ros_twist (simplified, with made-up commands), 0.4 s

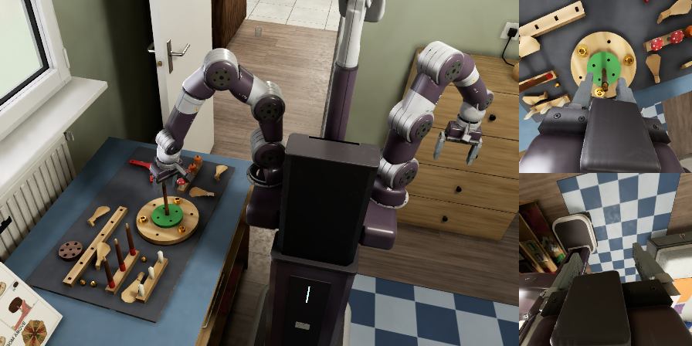R 243 -372 314, 0 0 -100, 0 -100 0, 94. L 0 537 183, 14 23 -96, 84 -55 -1, 44. Base. Camera -994 54 1166, 75 13 -65, 21 -98 5

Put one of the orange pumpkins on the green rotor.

right_twist: {linear: {x: 0.000, y: -0.001, z: 0.000}, angular: {x: 0.00, y: 0.00, z: 0.00}}
right_gripper: {position: 0.094}
left_twist: {linear: {x: 0.025, y: -0.003, z: 0.121}, angular: {x: -0.04, y: -0.04, z: 0.11}}
left_gripper: {position: 0.044}
cmd_vel: {linear: {x: 0.000, y: 0.000}, angular: {z: 0.000}}
